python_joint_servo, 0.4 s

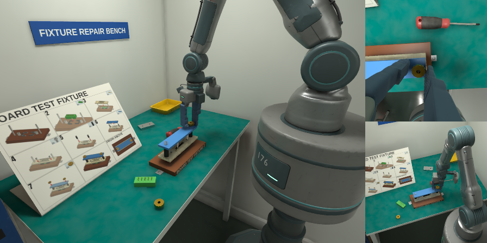R joints 50 33 129 1 17 -159, 296 -311 109, 1 0 -100, -95 -31 -1, 39. Torso joints 258. Base. Camera 589 408 483, -29 -86 -43, -95 32 0
arm.servo_j([0.867, 0.573, 2.260, 0.019, 0.302, -2.775])
arm.gripper.move(0.039)
torso.move(0.258)
base.move(0.000, 0.000, 0.000)

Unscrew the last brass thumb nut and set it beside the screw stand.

arm.servo_j([0.838, 0.561, 2.288, -0.001, 0.284, -1.951])
